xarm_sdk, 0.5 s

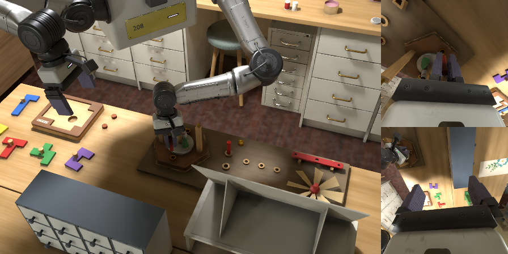R 389 -343 525, 18 12 -98, 66 -75 3, 94. L 307 -91 142, 23 -8 -97, -34 -94 0, 13. Base. Camera 1169 -419 1149, -63 30 -72, 47 88 -5
right.set_servo_cartesian([389.2, -343.1, 525.0, 178.1, -12.2, 42.1])
right.set_gripper_position(850)
left.set_servo_cartesian([307.2, -90.6, 142.1, -179.8, -14.0, -20.0])
left.set_gripper_position(119)
base.move(0.0, 0.0, 0.0)

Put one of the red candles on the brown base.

right.set_servo_cartesian([389.3, -343.1, 525.2, 178.1, -12.2, 42.1])
left.set_servo_cartesian([306.7, -89.6, 134.1, -179.8, -13.9, -20.0])
left.set_gripper_position(86)
